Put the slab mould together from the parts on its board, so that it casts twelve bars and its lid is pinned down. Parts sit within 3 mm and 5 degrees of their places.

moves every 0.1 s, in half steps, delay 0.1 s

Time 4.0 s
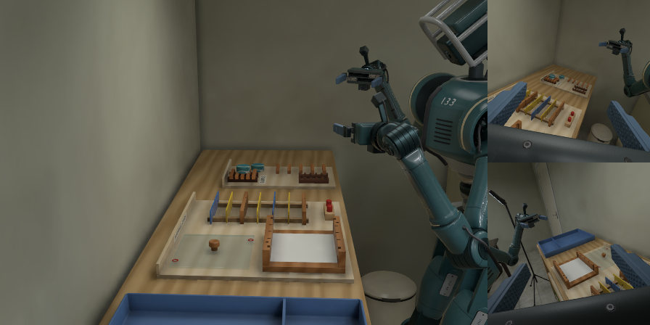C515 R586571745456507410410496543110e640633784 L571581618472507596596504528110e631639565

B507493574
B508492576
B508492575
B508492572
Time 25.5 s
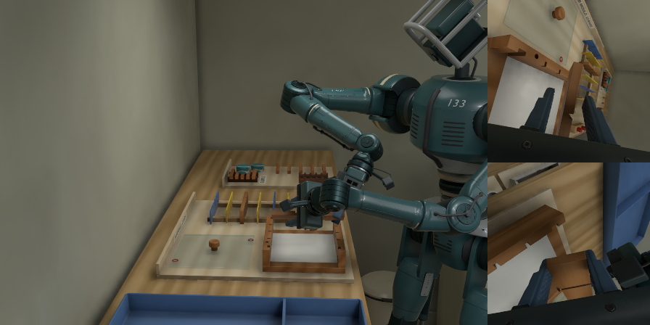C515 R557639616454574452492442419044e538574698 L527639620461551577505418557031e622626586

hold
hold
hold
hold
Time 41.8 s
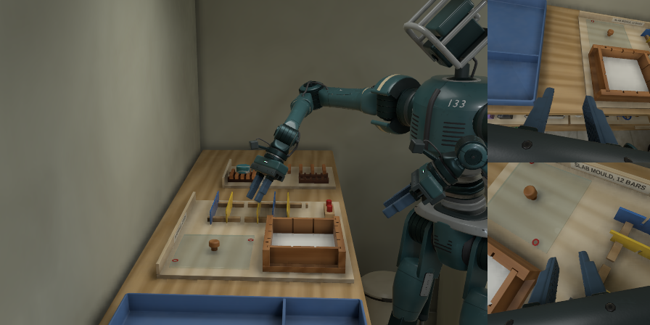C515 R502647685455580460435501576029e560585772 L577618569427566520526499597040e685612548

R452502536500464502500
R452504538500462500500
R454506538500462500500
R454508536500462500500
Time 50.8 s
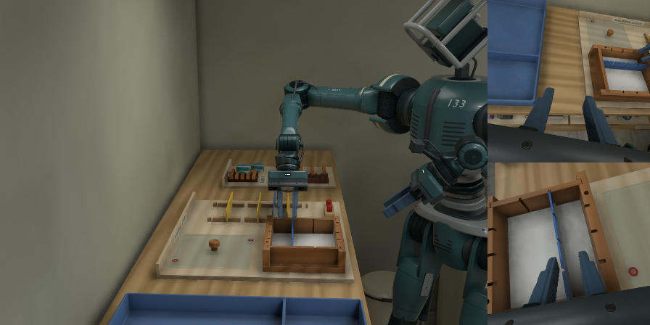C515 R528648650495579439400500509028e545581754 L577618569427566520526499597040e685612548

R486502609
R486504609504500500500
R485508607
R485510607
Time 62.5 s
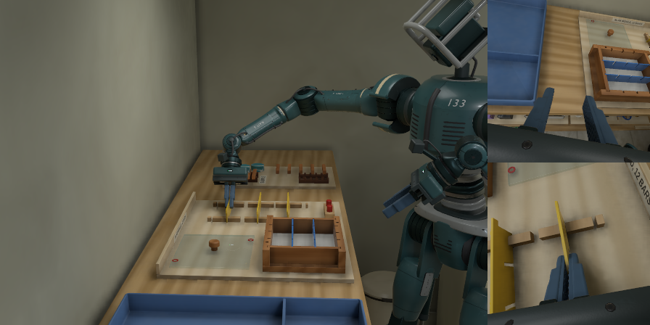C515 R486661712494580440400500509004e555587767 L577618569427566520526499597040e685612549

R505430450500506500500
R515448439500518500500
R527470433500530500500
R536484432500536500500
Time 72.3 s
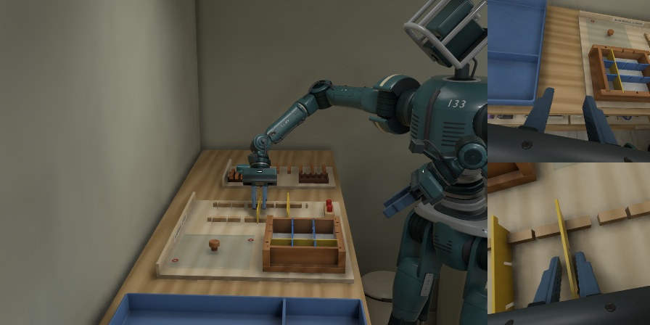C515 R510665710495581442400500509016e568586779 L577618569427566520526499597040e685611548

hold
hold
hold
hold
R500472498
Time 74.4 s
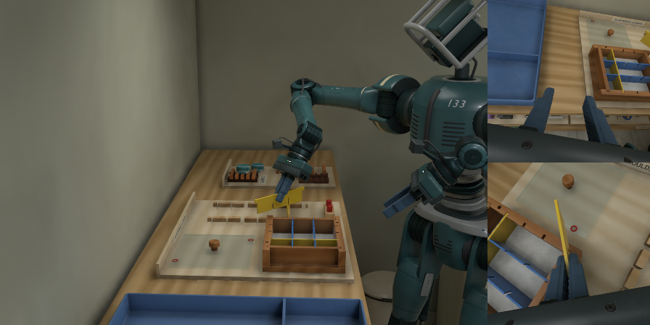C515 R523643665451581467444500583004e547581756 L577618568427566520526499597040e685612548

R525502443498540498500
R523504443500538498500
R523504445500538500500
R525502445500540500500
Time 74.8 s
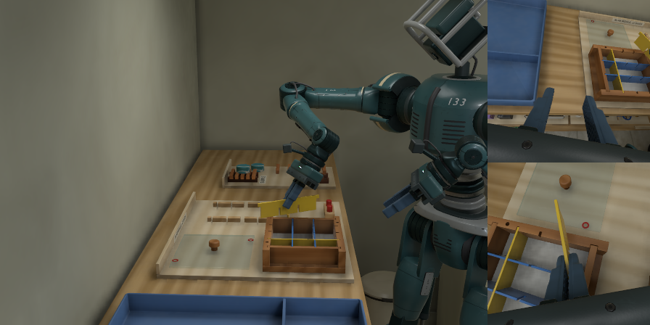C515 R528644652445582482471501596004e537581732 L577618569427566520526499597040e685611548

R525502445500540500500e488504387 Le500500498
R525502445500538500500e496506392
R525504447498536500500e505510400
R520514459498528500500
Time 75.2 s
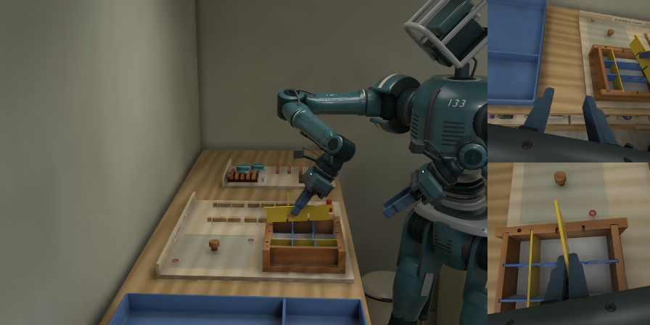C515 R533645640443582499500501600004e536583708 L577618568427566520526499597040e685611548

R513522473500518500500
R507518488500508500500
hold
hold
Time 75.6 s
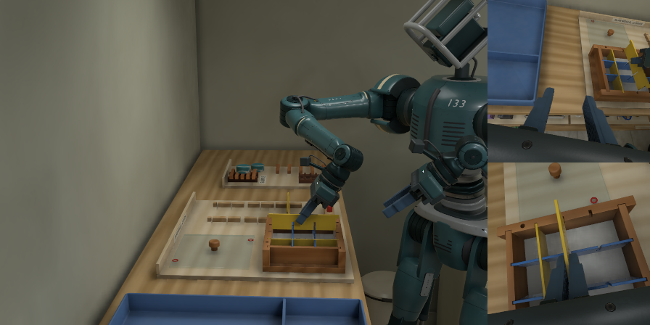C515 R535648637443582504508501600004e537586701 L577618568427566520526499597040e685611548

hold
R500502500
R500506500
R500516500
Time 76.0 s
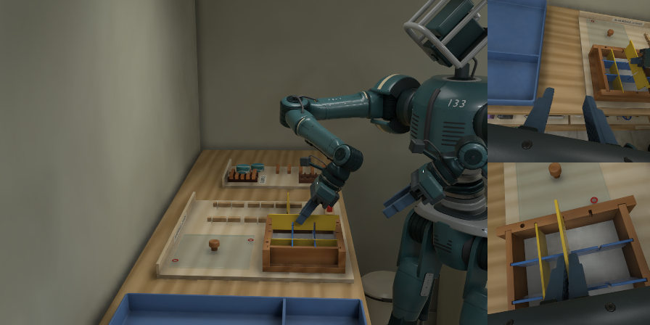C515 R535648637443582504508501600004e537586701 L577618568427566520526499597040e685611548

R500522500
R500524500500502500500
R500522500
R500522500
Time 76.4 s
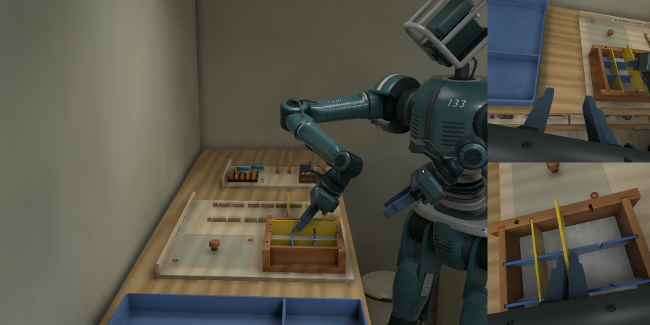C515 R535653637443582504509501600004e537589701 L577618568427566520526499597040e685611548

R500520500
R500512500
R500504500
hold
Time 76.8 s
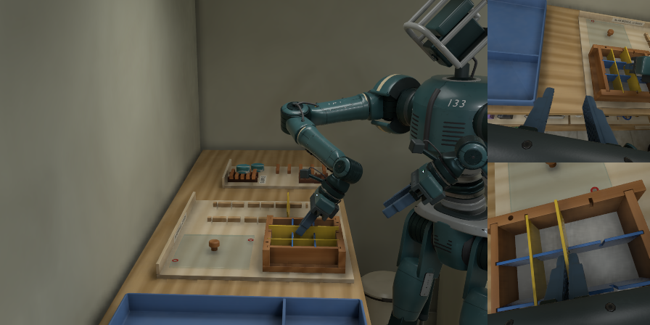C515 R535656637443582504509501600004e537590700 L577618569427566520526499597040e685611548

hold
R500504500
R500506498
R500510498
R500514500
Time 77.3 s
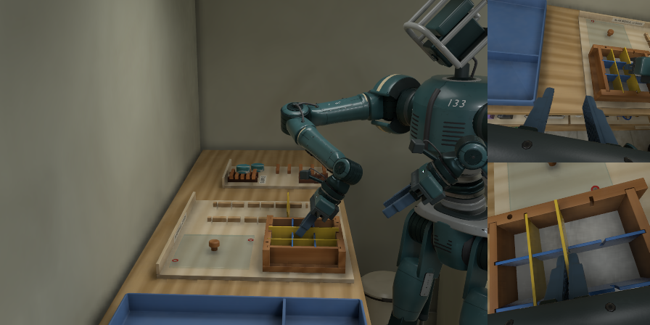C515 R535658637443582504509501600004e538591700 L577618568427566520526499597040e685611548

R500518500
R500516500
R500508500
hold
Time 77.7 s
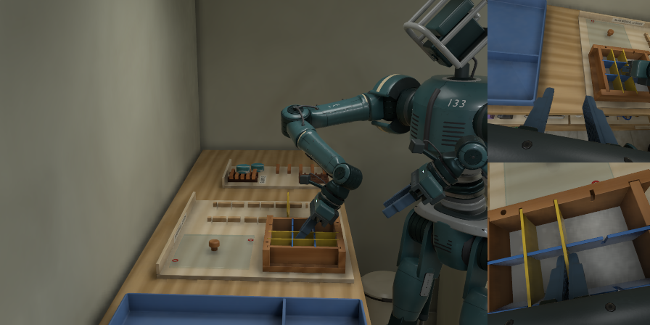C515 R535661637443582504509501600004e538593700 L577618569427566520526499597040e685611548

hold
R500500500500500500511
hold
hold
hold
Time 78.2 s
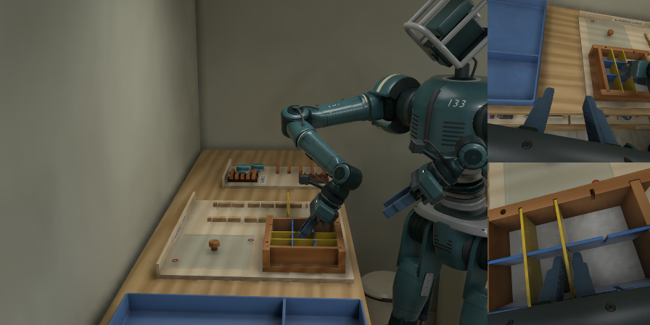C515 R535661637443582504509501600015e538593700 L577618568427566520526499597040e685611548

R500486500500500500514
R500462502
R495450512500492500500
R490456532500478500500
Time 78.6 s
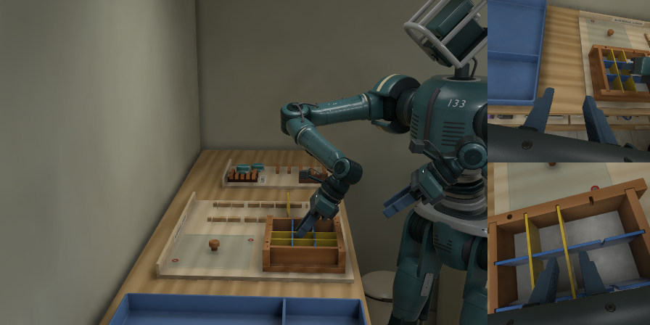C515 R535654638443582503506501600029e537589702 L577618568427566520526499597040e685611548

R486470547498468500500
R483484555498466500500e493472598
R483494555498464498500
R485496553498464498500
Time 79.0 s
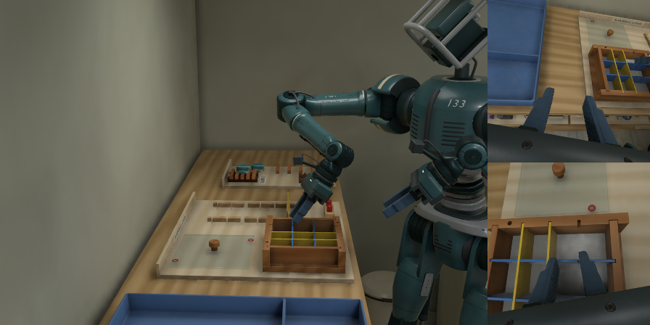C515 R532650649444582487481503598029e536583723 L577618569427566520526499597040e685611548

R485496555498464498500
R485496555498464498500
R487496555498464500500
R489496554498464500500
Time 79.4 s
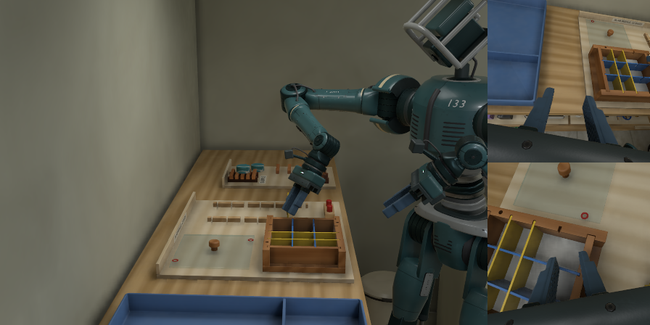C515 R529648661450582471455505589029e543582748 L577618569427566520526499597040e685611548

R491498554498464498500
R493500556498464498500
R495500556498464498500
R501504556500464498500
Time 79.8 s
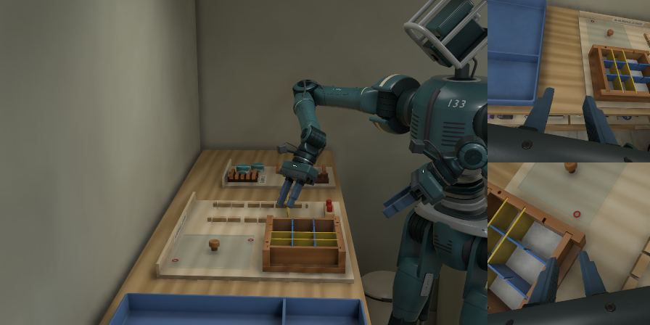C515 R527648671460582458435506576029e553583764 L577618569427566520526499597040e685611548

R503506556500464498500
R503506556500462498500
R505506556500462498500
R507508556500464498500
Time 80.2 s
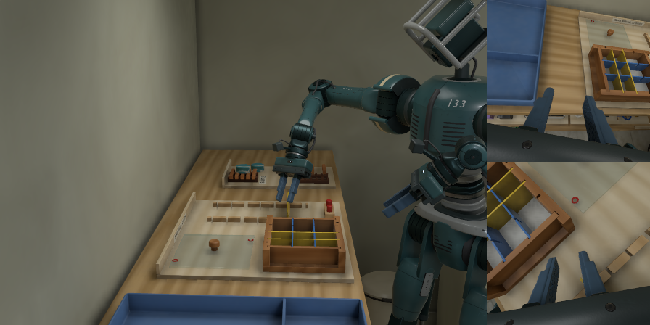C515 R528649685475582448415508553029e571585781 L577618569427566520526499597040e685611548

R509508557500464498500
R509508557500462498500
R509508557500462496500e535510518
R511506557500462496500e529514514
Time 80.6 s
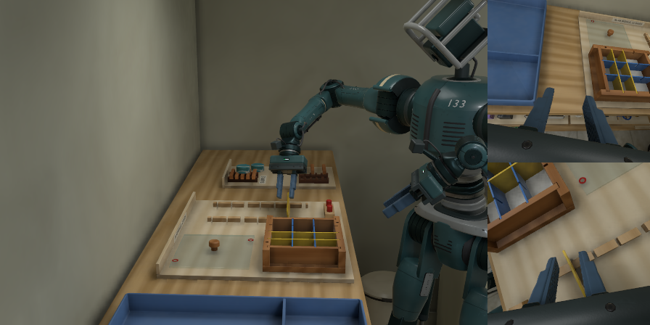C515 R530651697489582444406509531029e579586785 L577618568427566520526499597040e685611548

R510512549498466498500
R506522538500474498500
R503522524500484500500
R501512510
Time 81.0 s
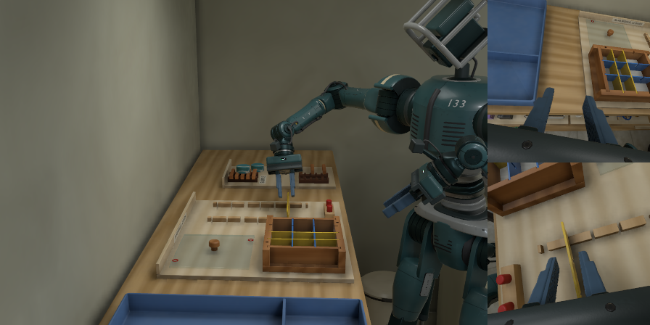C515 R532654706503582442401511509029e583588787 L577618569427566520526499597040e685611548

hold
hold
hold
R506520504502500500500
R509542510
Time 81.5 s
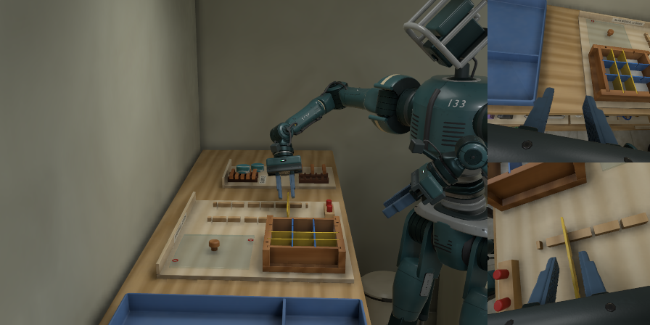C515 R532655707503582442401510509029e583588787 L577618568427566520526499597040e685611548

R507546510
R504540504
R500524500
hold
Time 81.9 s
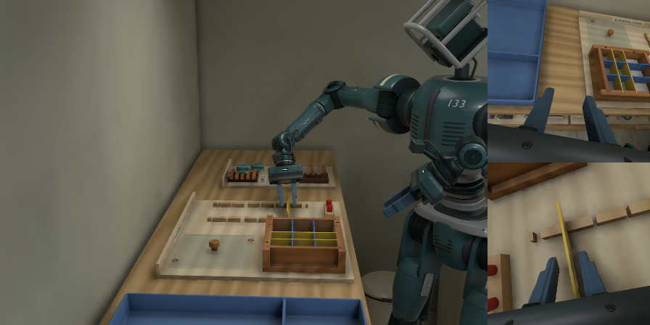C515 R533664708504582443401510509029e581587786 L577618569427566520526499597040e685611548

hold
R500498500500500500472
hold
R500500500
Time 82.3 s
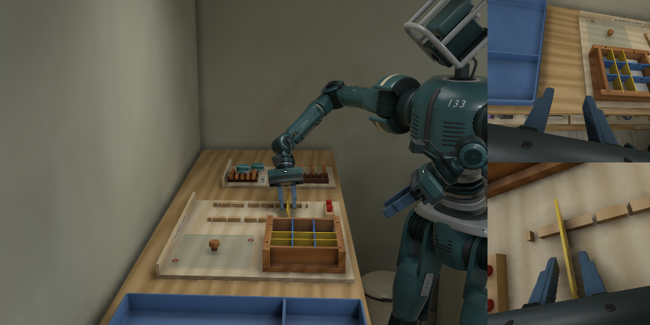C515 R533665708504582443401510509022e581587786 L577618569427566520526499597040e685611548

hold
hold
hold
hold
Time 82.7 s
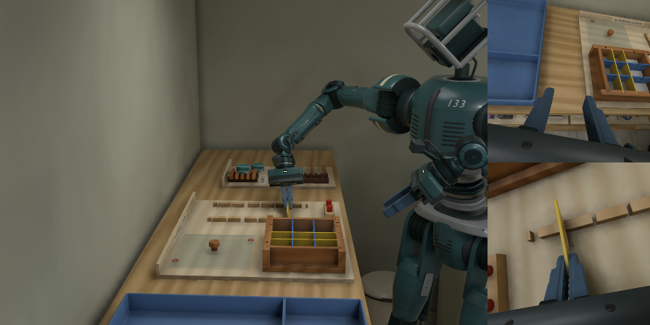C515 R533665708503582443401510509004e581587786 L577618568427566520526499597040e685611548

hold
R500474498
R499444490
R498428468500506500500
R495428448500512500500
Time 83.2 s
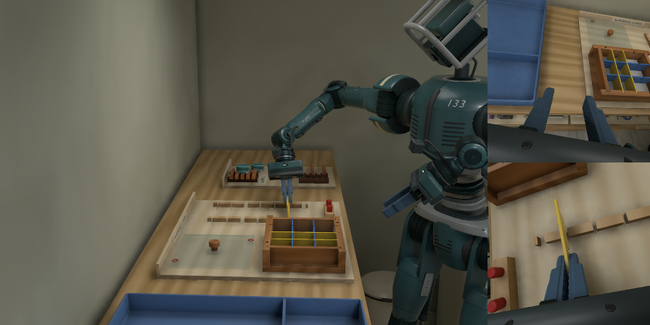C515 R533657707503582443401510510004e582587787 L577618569427566520526499597040e685611548

R489450443500522502500
R487474447500532502500
R486486451500538502500
R484488453500540502500
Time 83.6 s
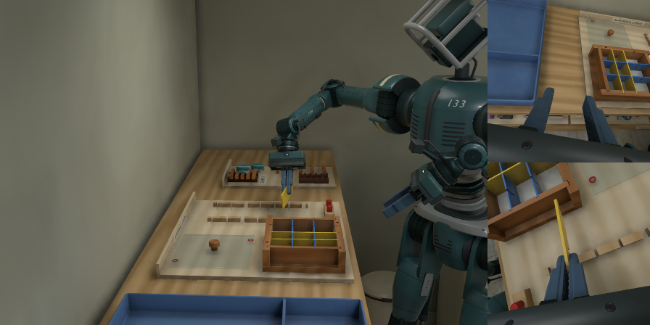C515 R530647694489582444406509532004e578586785 L577618569427566520526499597040e685611548

R484488453500540502500
R484488453500540502500
R486490455502540502500
R488490455502538502500
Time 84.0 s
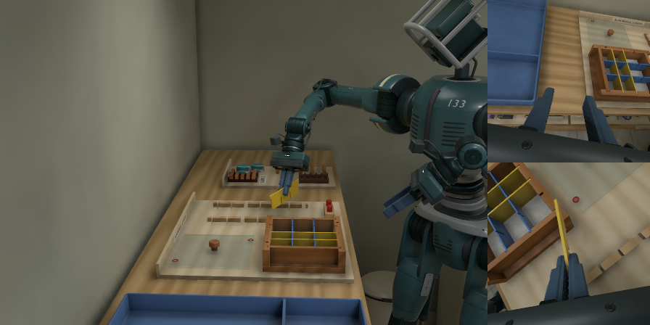C515 R527645684473582451419508558004e569584779 L577618569427566520526499597040e685611548

R492492456502538502500
R496492456502540502500
R502494456500540502500e439486437 Le502500500
R506496456500540502500
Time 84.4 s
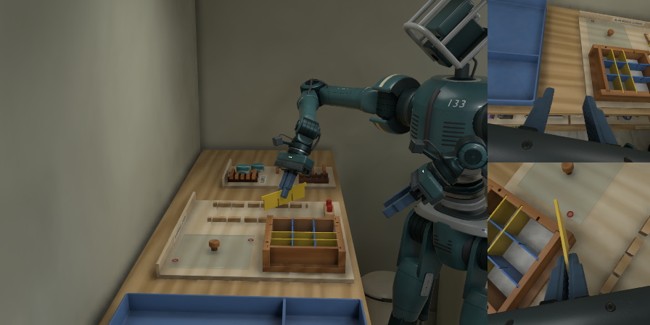C515 R526643675460583460436506576004e560583772 L577618569427566520526499597040e685611548

R510498454502540502500
R514502455502540500500
R518502455502540500500
R520502457502538500500
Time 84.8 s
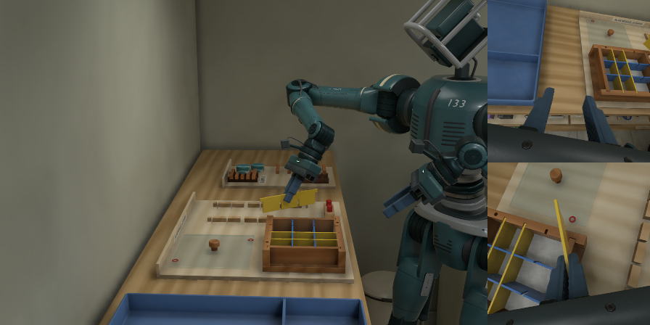C515 R529643664449583477464504593004e543581749 L577618568427566520526499597040e685611548

R520504457502538502500e464500390
R520504455502540500500e472500388
R522504455502540500500e479502393
R522504459502536500500
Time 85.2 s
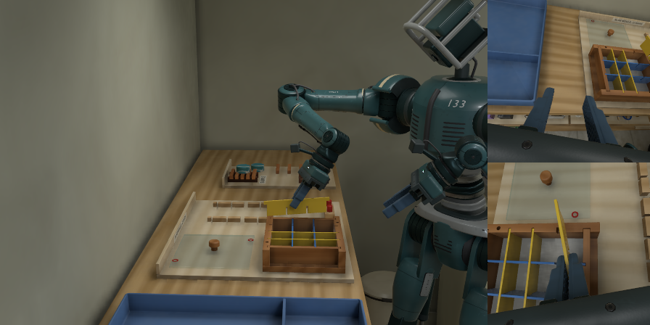C515 R533644655445583492489503599004e537581731 L577618569427566520526499597040e685611548

R518514469502528500500
R513524479502518500500
R505516488500508500500
hold
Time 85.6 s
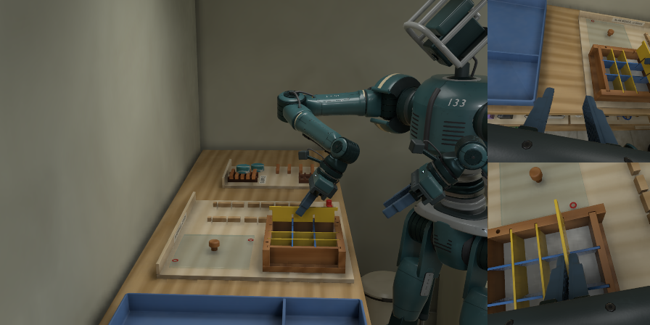C515 R536648649444583504508501600004e536584713 L577618568427566520526499597040e685611548

hold
hold
R500502500500502500500
R500508500
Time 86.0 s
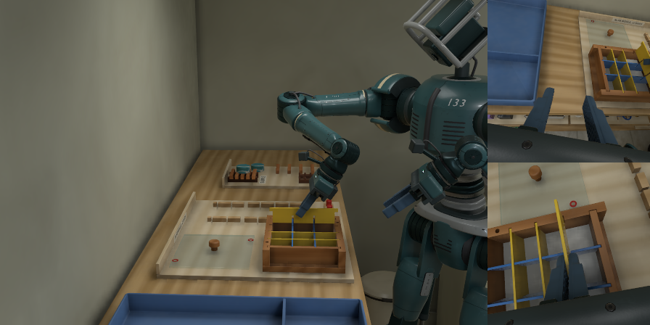C515 R536648649444583504509501600004e536584713 L577618568427566520526499597040e685611548

R500514500
R500520500
R500524500
R500524500
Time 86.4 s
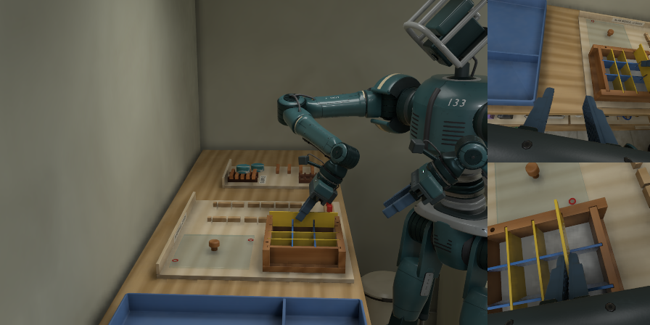C515 R536651649445583504509501600004e536586712 L577618569427566520526499597040e685611548

R500522500
R500522500
R500514500
hold
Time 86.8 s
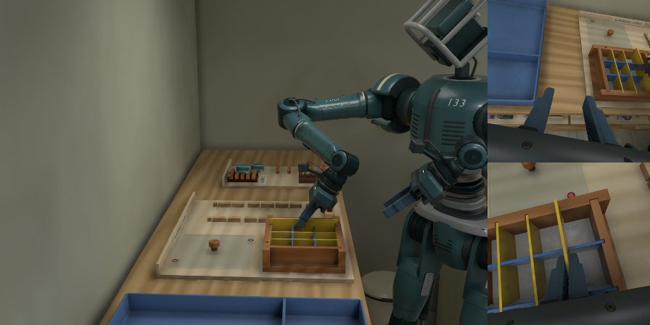C515 R536656649445583504509501600004e536589712 L577618568427566520526499597040e685611548

hold
R502502500
R500506498
R500512498
R500516500
